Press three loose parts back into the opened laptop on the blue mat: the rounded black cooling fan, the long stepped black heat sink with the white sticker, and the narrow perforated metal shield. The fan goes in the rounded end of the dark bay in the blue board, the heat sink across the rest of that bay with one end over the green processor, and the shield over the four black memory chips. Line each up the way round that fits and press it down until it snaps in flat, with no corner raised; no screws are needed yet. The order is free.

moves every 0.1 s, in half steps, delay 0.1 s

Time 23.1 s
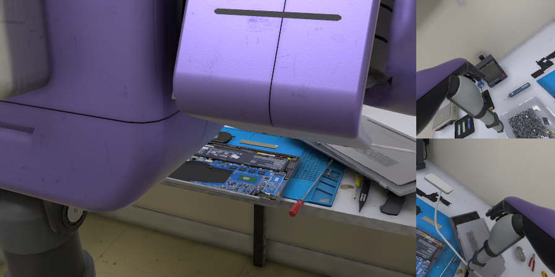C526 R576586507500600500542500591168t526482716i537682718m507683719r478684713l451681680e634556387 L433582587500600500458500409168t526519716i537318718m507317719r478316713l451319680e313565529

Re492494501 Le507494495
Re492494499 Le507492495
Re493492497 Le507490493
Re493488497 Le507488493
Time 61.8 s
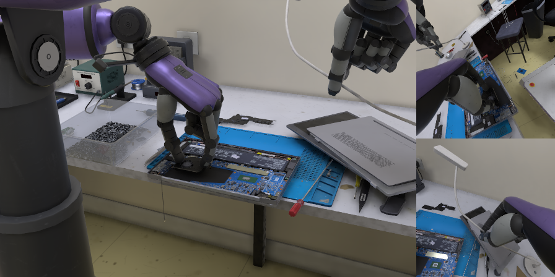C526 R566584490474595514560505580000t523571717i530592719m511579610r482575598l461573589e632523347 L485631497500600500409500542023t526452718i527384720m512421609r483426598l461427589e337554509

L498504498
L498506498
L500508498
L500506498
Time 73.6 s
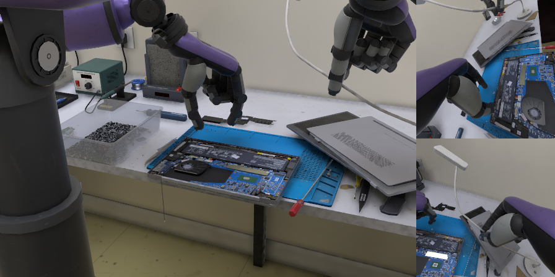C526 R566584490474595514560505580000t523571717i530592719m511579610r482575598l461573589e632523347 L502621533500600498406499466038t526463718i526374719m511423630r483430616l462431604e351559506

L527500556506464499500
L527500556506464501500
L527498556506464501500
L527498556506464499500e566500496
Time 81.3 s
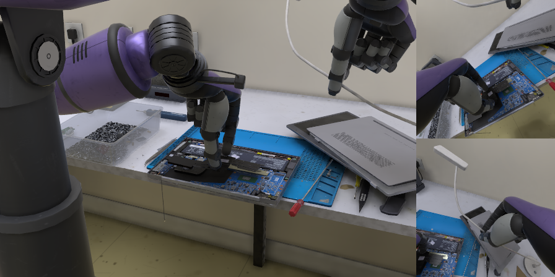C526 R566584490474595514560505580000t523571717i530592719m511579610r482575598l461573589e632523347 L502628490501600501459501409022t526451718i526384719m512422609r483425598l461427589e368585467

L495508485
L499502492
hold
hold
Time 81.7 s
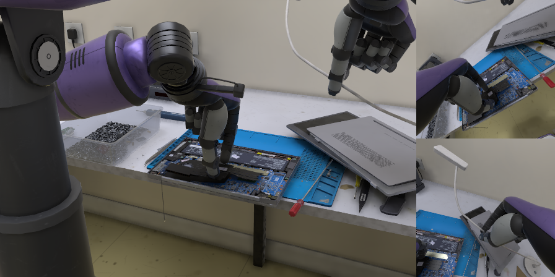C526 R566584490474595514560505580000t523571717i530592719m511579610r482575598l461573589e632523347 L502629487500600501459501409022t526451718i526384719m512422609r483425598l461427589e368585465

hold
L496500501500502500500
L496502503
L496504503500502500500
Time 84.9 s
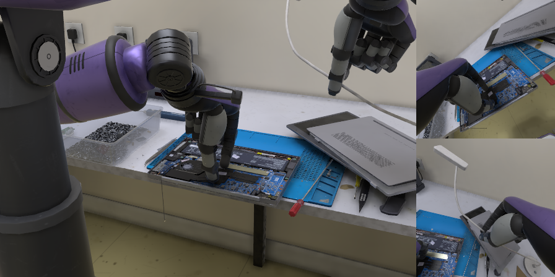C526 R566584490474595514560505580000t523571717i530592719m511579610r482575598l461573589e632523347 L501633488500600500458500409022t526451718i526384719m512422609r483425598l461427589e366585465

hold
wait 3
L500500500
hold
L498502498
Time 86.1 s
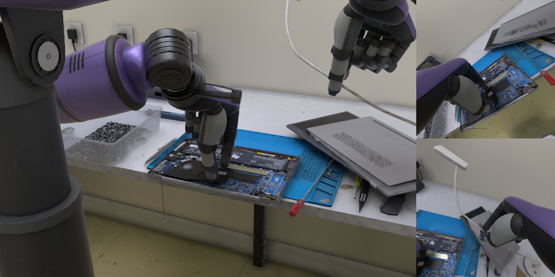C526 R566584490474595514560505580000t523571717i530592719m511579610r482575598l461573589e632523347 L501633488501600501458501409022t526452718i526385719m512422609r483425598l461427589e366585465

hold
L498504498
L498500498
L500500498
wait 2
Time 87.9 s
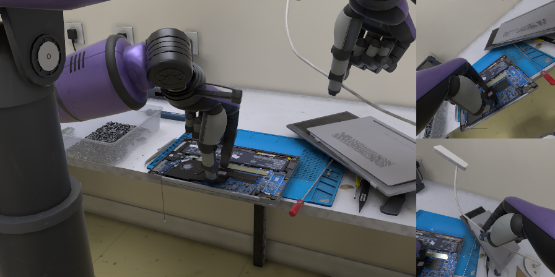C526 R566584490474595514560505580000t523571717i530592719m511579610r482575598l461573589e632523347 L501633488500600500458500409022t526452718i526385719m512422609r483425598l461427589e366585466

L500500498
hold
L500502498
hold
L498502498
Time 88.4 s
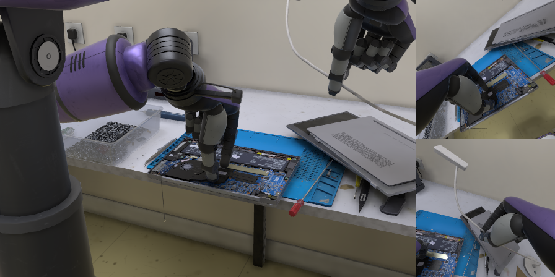C526 R566584490474595514560505580000t523571717i530592719m511579610r482575598l461573589e632523347 L501633488500600500458500409022t526452718i526385719m512422609r483425598l461427589e366585466

L498504498
hold
L498506498
L498508498
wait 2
L498504498t501484496i502514496r499499499
L500500498t501487497i502511497
L500498498t501490498i502509498
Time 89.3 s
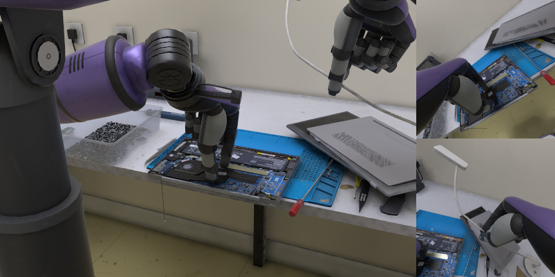C526 R566584490474595514560505580000t523571717i530592719m511579610r482575598l461573589e632523347 L501633488500600500458500409022t526452718i526385719m512422609r482425598l461427589e366585465

Lt500491498i501508499
Lt500494499i501505499m500501505r500501503l501501503
Lt500499500i500501500m499501510r500502507l501502506
Lt500503500i500497500m499504514r501506512l502505511
Lm499501514r500503513l501503511
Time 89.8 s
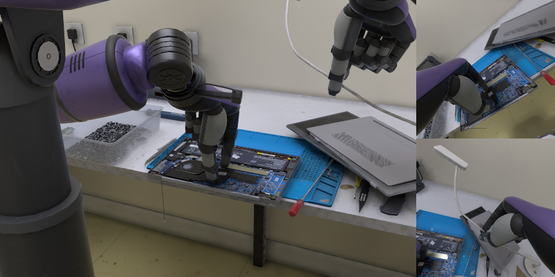C526 R566584490474595514560505580000t523571717i530592719m511579610r482575598l461573589e632523347 L501633488500600500458500409022t526452718i527385719m511423617r482427603l462429593e366585465

Lt500503500i500496501
Li499496501m500498506r500500504l501500503
Lm500499503r500500502l501500502
hold
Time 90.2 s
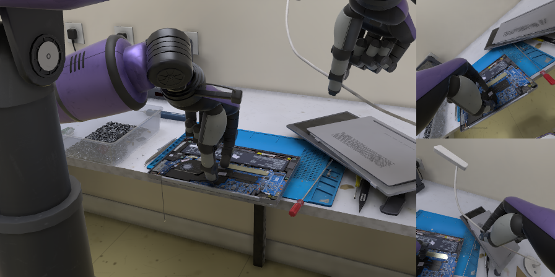C526 R566584490474595514560505580000t523571717i530592719m511579610r482575598l461573589e632523347 L501633488500600500458500409025t526455718i527383719m511424629r483430615l463432604e366585465

Li499496500
Li499495500m499500501
hold
L498498500i499495501
L498496498
L496498499i499495501m499500500
L494500501i499495501
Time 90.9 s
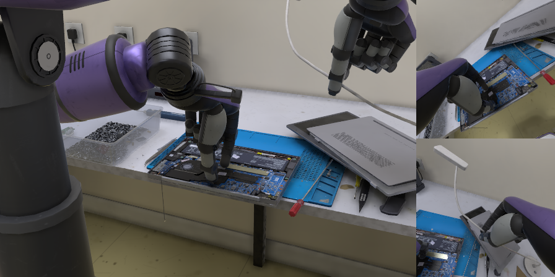C526 R566584490474595514560505580000t523571717i530592719m511579610r482575598l461573589e632523347 L501632488500600500458500409026t526455718i527382719m510424630r483430615l463432604e366585465

L494500503m499500500
L494502503i499496501m499500500
hold
Lm498500500
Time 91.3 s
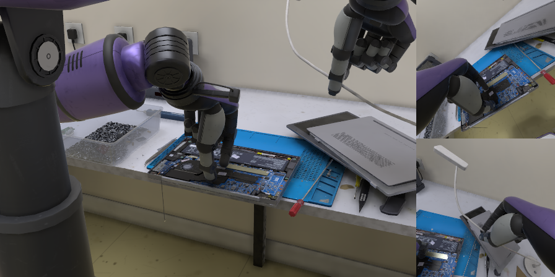C526 R566584490474595514560505580000t523571717i530592719m511579610r482575598l461573589e632523347 L500632488500600500458500409026t526455718i528382720m509424630r483430615l463432604e365585465

Lt500495500i500501500
Lt500489500i502510500
Lt500497499i502503499m498500499l500500499
Lt501493498i503508498m498500495r500499496l500499496
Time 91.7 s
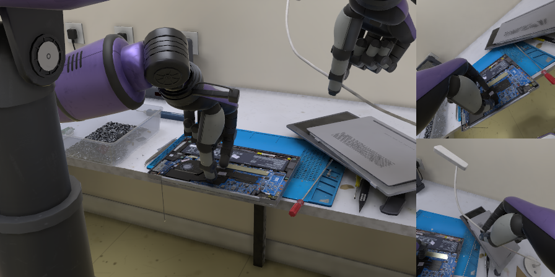C526 R566584490474595514560505580000t523571717i530592719m511579610r482575598l461573589e632523347 L500632489500600500458500409018t526449718i530385720m508424630r483430615l463432604e365585466

Lt501490497i502511496m500501494r500500495l501499495
Li500511497m501501494r500500495l502499496
Li498511498m502500494r500500495l501499496
Li498510498m502500494r500499495l501499496
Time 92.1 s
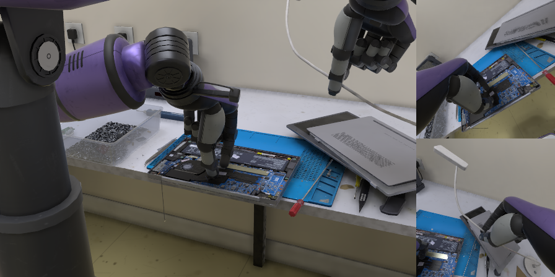C526 R566584490474595514560505580000t523571717i530592719m511579610r482575598l461573589e632523347 L500633489500600500458500409008t527440715i531387719m508425622r483429609l463430598e365585466

Lm501500495r500499495l500499496
Li499509497m501500495r500499495l500499496
Lm501500495r499499495l500499496
Lm501499495r499499495l500499496
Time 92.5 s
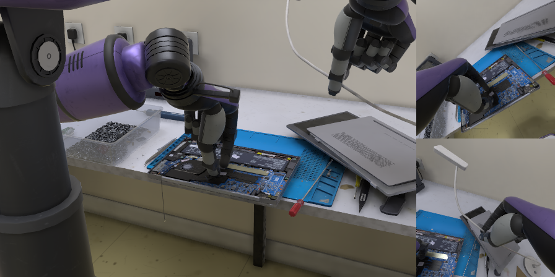C526 R566584490474595514560505580000t523571717i530592719m511579610r482575598l461573589e632523347 L500633489500600500458501409008t528439715i529387719m510424615r483429603l463428593e365585466

Lm501499496r499499496l500499497
L498498498500500500500t499502500i499508498m501498497r500498497l500499497
Lt499506502i499503500m500498500r500497500l501500500
L499500496t499504501i499502500m500499504r500499503l501501503
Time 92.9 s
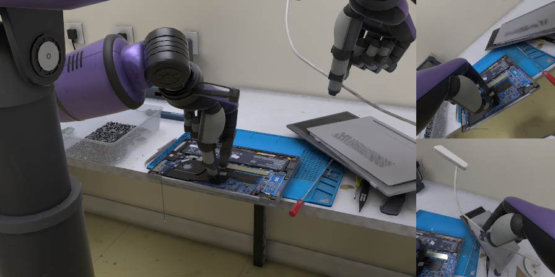C526 R566584490474595514560505580000t523571717i530592719m511579610r482575598l461573589e632523347 L500632489501600500458501409008t527441715i528393718m511422611r483427599l462427589e365585466

Lt500501501i500501500m500500505
Lt500498500i500504500
Lt500497499i500505499m500500501
Lt500495499i500505499m500500499r499499499l501500499
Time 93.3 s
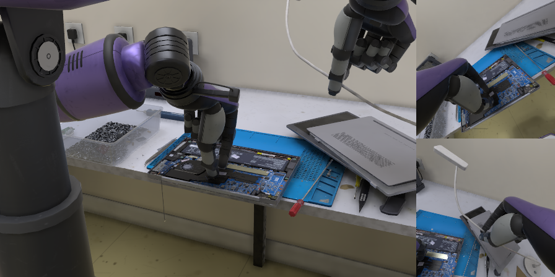C526 R566584490474595514560505580000t523571717i530592719m511579610r482575598l461573589e632523347 L500632489501600500458500409007t527442716i528394718m512423615r483427602l462428593e365585466

Lt500494499i500506499m500499498r499499498
Li501505499m500499497r500499497l500499498
Lt501497500i501504499m500499497r500499497l500499498
Lt500497500i500504499r500498497l500499498
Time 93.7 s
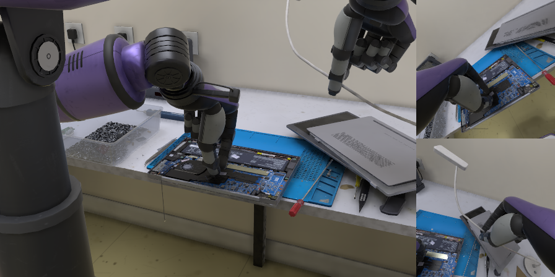C526 R566584490474595514560505580000t523571717i530592719m511579610r482575598l461573589e632523347 L500633489500600500458501409000t527436715i529399717m512422612r483426600l462427591e365585466

Li500503500m500499498
L500488498t499508503i498491503m499502519r500504517l502505514
L500470498t499510503i498491503l502505515
L498448500t499517502i498485502r500503514
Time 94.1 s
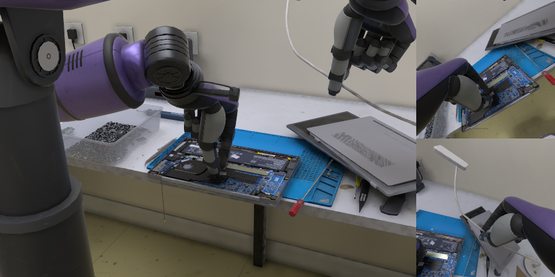C526 R566584490474595514560505580000t523571717i530592719m511579610r482575598l461573589e632523347 L500630489501600500458501409006t526441718i527393719m511425626r483429612l463432601e366585466

L498428500t500520500i500482500l500500503e527488524
L496420511t500524500i500476500m499500501e529482533
L489424530t500526500i500473500e522480541
L478440557t500526500i500474500e505478548
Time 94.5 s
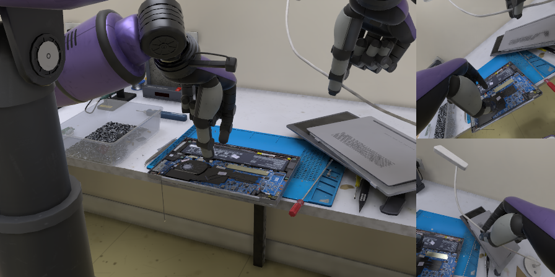C526 R566584490474595514560505580000t523571717i530592719m511579610r482575598l461573589e632523347 L499614492502600501458502409046t526468718i527367720m510424630r483430616l462432604e368583471

L468456581t500527500i500475500e485476554
L462466594t500526500i500475500e474472556
L459470599t500524500i499475500m501500500e467472555
L459472599t501521499i500478498e467472553
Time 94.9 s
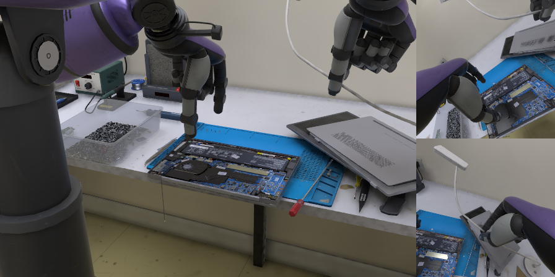C526 R566584490474595514560505580000t523571717i530592719m511579610r482575598l461573589e632523347 L492607511500600500457500410098t526502718i527332720m510424630r483430616l462432604e362578481

L459472597t501517498i500486497e466472549
L462472592t500510498i500494498e469472544
L465474584i500494498e475472539
L470478571e480476534
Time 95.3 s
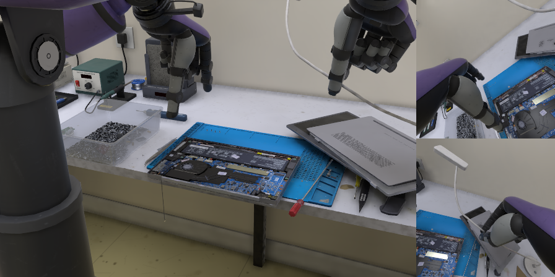C526 R566584490474595514560505580000t523571717i530592719m511579610r482575598l461573589e632523347 L484602531500600499457499410119t526519716i527322719m511424630r483430616l462432604e354572490

L476482559
L481488542
L485490529
L492494514
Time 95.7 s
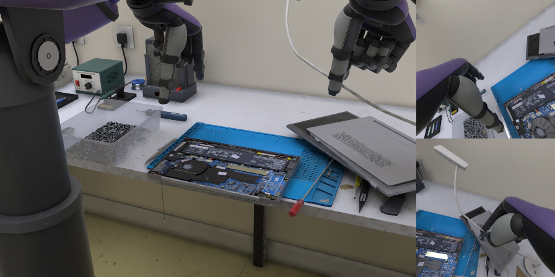C526 R566584490474595514560505580000t523571717i530592719m511579610r482575598l461573589e632523347 L479599542500600499457499410120t526519716i527321719m511424630r483430616l462432604e351569494

L497496505
hold
hold
hold
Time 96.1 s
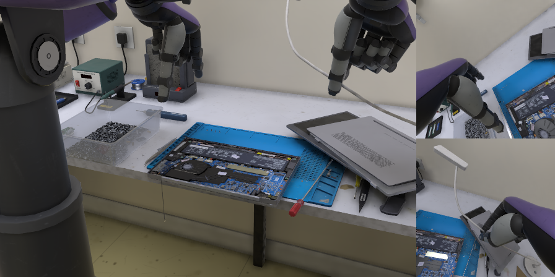C526 R566584490474595514560505580000t523571717i530592719m511579610r482575598l461573589e632523347 L479599543501600500458500409120t526519716i527321719m511424630r483430616l462432604e350569494

hold
L500498498
hold
hold
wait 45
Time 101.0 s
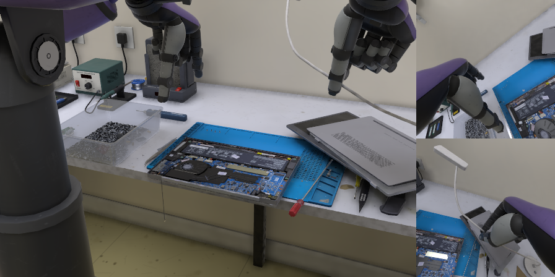C526 R566584490474595514560505580000t523570717i529593719m511579610r482575598l461573589e632523347 L479599543501600500458501409120t526519716i527321719m511424630r483430616l462432604e350569494

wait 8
Rt500509497i501492497
Rt500504499i500496499
Rt500499500i500501500l500500501
Rt500498500i500502500l500500501
Rt500497500i500503500l501500500
Rt500496500i500504500l501500500
Rt501492500i499508500m500497505r501497504l502497504
Rt502493500i498507500m500495508r501497511l501499506
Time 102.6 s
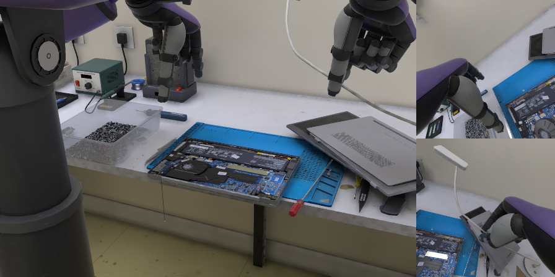C526 R566584490474595514560505580000t523565717i529598719m511578611r482574599l461573590e632523347 L479599543501600500458501409120t526519716i527321719m511424630r483430616l462432604e350569494

R498498498m500498512r500499508l501498507
Rt502499500r500499505
Rm500500506r500500504l502496506
R503486495t501500500m499500504l501497505
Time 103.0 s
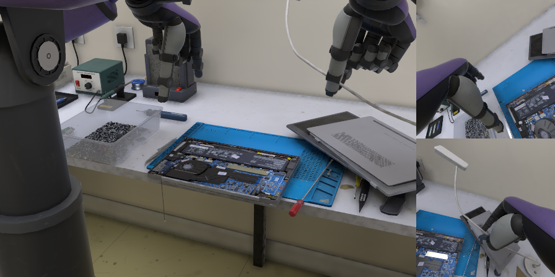C526 R566584490474595514560505580002t526561717i528603719m512575623r483571609l462570598e632523347 L479599543501600500458501409120t526519716i527321719m511424630r483430616l462432604e350569494

R507472493t501502500i500499500m499501507r500499507l501499506
R507472493t500504500i500496500
hold
Rt500504500i500496500
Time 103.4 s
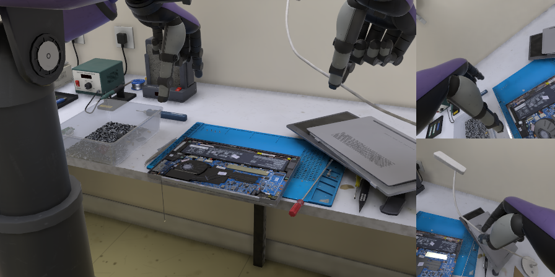C526 R567580489474595514560505580000t526564717i528600719m511576630r483570615l463569604e633521346 L479598543501600500458501409120t526519716i527321719m511424630r483430616l462432604e350569494

R498500500t500504500i500496500
Ri500496500
Rt500504500i501495500
Rt500504500i500501500
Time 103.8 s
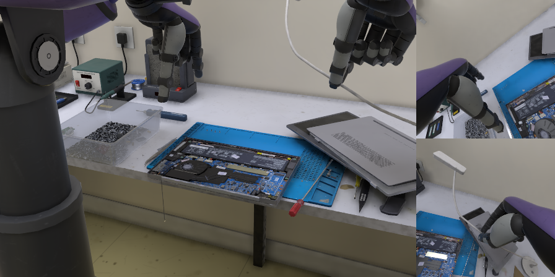C526 R567580489474595514560505580000t526568718i528596720m511576630r483570615l463569604e633521346 L479599543501600500458501409120t526519716i527321719m511424630r483430616l462432604e350569494

Rt500500499i500499500
Rt501504498i501494498m500500498r500500498l501500499
Rt501507498i502489497m500499494r500500495l501501496
Rt501509497i502488496r500500495
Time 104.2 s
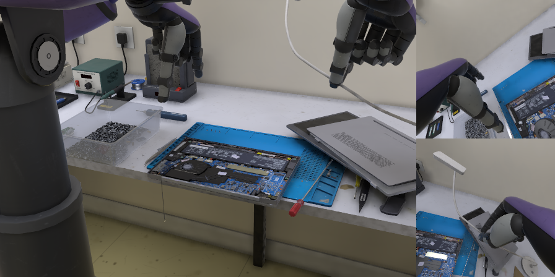C526 R567580489474595514560505580000t527569717i529595720m511576627r483570613l463569602e633521346 L479599543501600500458501409120t526519716i527321719m511424630r483430616l462432604e350569494

Ri502490497m500500494r500500495l501501496
R494510501499500496500t500503499i500497499m501500494r500500495l501501496
R489526504497500492500m501500494r500501495l500501496
R483540505494500489500t500501500m500501495r499501496l500501496
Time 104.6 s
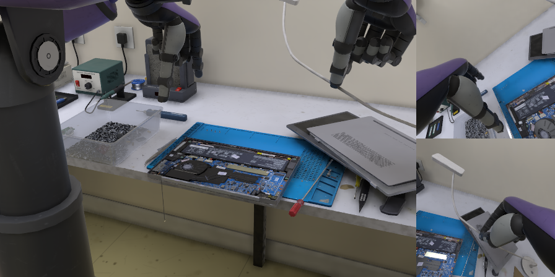C526 R567582490476596513560504580000t527573716i529590718m511576619r483571607l463570597e632523349 L479598543501600501458501409120t526519716i527321719m511424630r483430616l462432604e350569494

R483546507494500487500i500499500m500501498r499502497
R481548508493500485500r499502499
R479548508491500485500t500502499i500498499r500502499
R479548510493500485500t501504499i501496498m500501499r500501498l501500499e470538567
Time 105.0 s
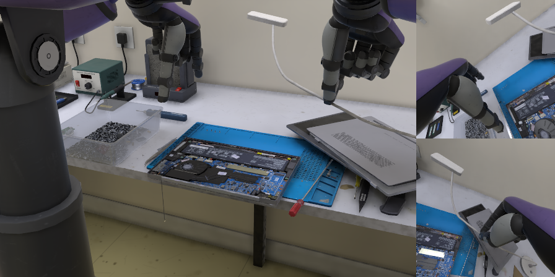C526 R564593491485599507560503580000t527573716i529590718m511577617r483572604l462571594e627532358 L479598543500600501458501409120t526519716i527321719m511424630r483430616l462432604e350569494

R479548510493500485500t500501500i500499499e471534562
R481548508493500485500t500502500i500499500r499500500e468534559
R481546508494500487500t500503499i500497499r499501500
R485538505494500489500t501503499i500497499m500499501r500500501l501500501
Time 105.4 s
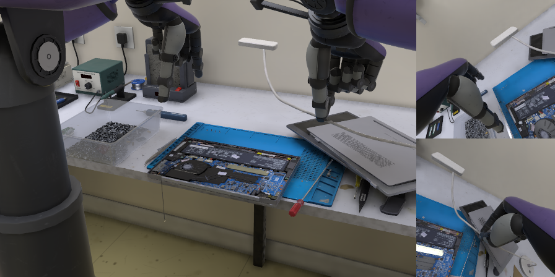C526 R561604493496600502560501580000t526573716i529590718m511578616r482572603l462571594e621538368 L479598543501600501458501409120t526519716i527321719m511424630r483430616l462432604e350569494

R489526504496500491500i500499500m500499502r500500501
R492514501r500500502l501499502
hold
Rm500500501
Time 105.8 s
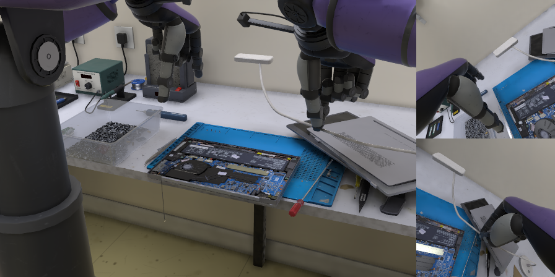C526 R559608494500600500561500580000t526573716i529590719m511577618r483572605l463570595e618541371 L479599543501600500458501409120t526519716i527321719m511424630r483430616l462432604e350569494

hold
hold
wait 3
Rt501497501i500502500m500500503r500499502l501499502
Rt500490501i498510500m500498506r500497505l501498504
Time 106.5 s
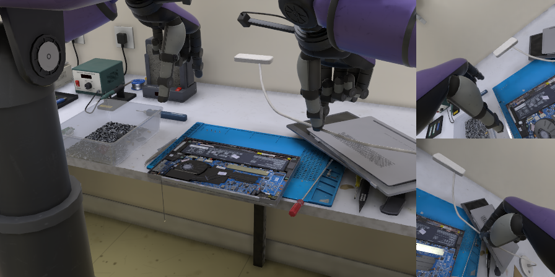C526 R559607494500600500560500580000t526573716i529590719m511576619r483572606l463570596e618541371 L479599543501600500458501409120t526519716i527321719m511424630r483430616l462432604e350569494

Rt500486502i498515501m500497507r500498509l501497505
Rt500488501i498513501m500498506r500499508l501498505
R500498498m499500504r500500504l500500503
Rt500498500m499501503r500501502l500501502
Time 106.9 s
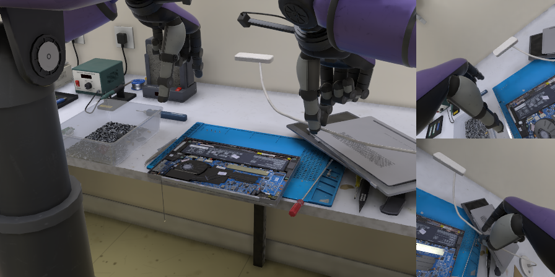C526 R559608494500600500560500580005t526559718i527605719m511574628r483570615l463567602e618541371 L479599543501600500458501409120t526519716i527321719m511424630r483430616l462432604e350569494

Rm499502502l500501502
R500496498t500497500i500504500
R500484498t500488500i500511500
R500468498t500485500i500515500
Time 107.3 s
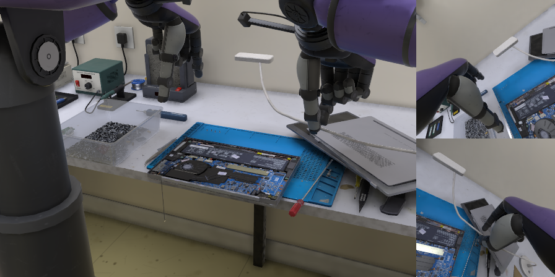C526 R560606494500600500560500580012t526554718i528609719m511576630r483571616l463568604e619541371 L479599543501600500458501409120t526519716i527321719m511424630r483430616l462432604e350569494

R500450498t500488500m499500500
R501436496e507476529
R506424489
R514418479
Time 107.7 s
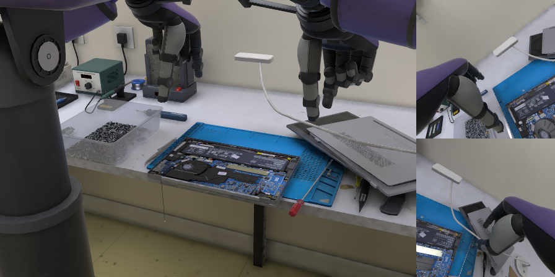C526 R560594493500600501561499580030t526543718i528621719m510576630r483571616l463568604e621536373 L479599543500600500458501409120t526519716i527321719m511424630r483430616l462432604e350569494

R519426472
R521438470
R520450474m499500500e518468501
R516458479e515472503
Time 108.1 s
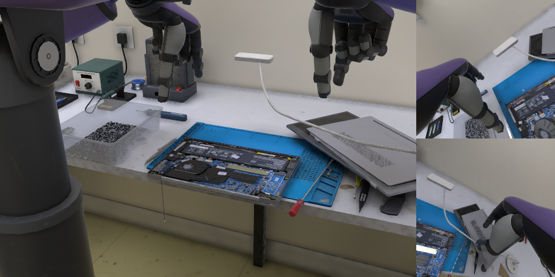C526 R564580488500600502561499580030t526543718i528621720m510576630r483571616l463568604e626529370 L479599543500600500458501409120t526519716i527321719m511424630r483430616l462432604e350569494

R513468483i500501500
R508478488m499500500
R503490493i501500500
R501496496m498500500
